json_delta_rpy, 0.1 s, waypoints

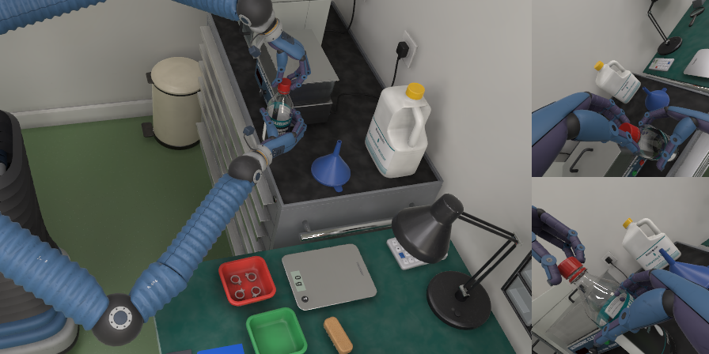R 923 -73 958, 23 97 0, 97 -23 0, 69, tips 14 -2 146, 23 82 142, 5 83 143, -10 84 137. L 920 -78 1075, 0 1 -100, -97 24 0, 33, tips 15 -17 145, 24 -66 143, 5 -66 142, -10 -60 138. Camera 412 -1233 2100, 27 61 -74, 95 -28 12

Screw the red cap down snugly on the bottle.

{"right": {"position": {"x": 0.5, "y": 0.1, "z": -0.2}, "rotation": {"roll": 0.2, "pitch": 0.3, "yaw": 0.1}, "grip": 0.46, "thumb": {"thumb_x": 0.7, "thumb_y": 26.0, "thumb_z": 2.3}, "index": {"index_x": -1.1, "index_y": -20.0, "index_z": -4.2}, "middle": {"middle_x": -0.2, "middle_y": -9.1, "middle_z": -1.6}, "ring": {"ring_x": -0.3, "ring_y": -5.0, "ring_z": -0.3}}, "left": {"position": {"x": 0.0, "y": 1.3, "z": -1.3}, "rotation": {"roll": -0.7, "pitch": 0.1, "yaw": -23.5}, "grip": 0.17, "thumb": {"thumb_x": 0.6, "thumb_y": -12.2, "thumb_z": 0.4}, "index": {"index_x": -1.5, "index_y": 10.6, "index_z": -3.1}, "middle": {"middle_x": 0.2, "middle_y": 5.1, "middle_z": -1.4}, "ring": {"ring_x": 0.0, "ring_y": -0.7, "ring_z": 0.0}}}
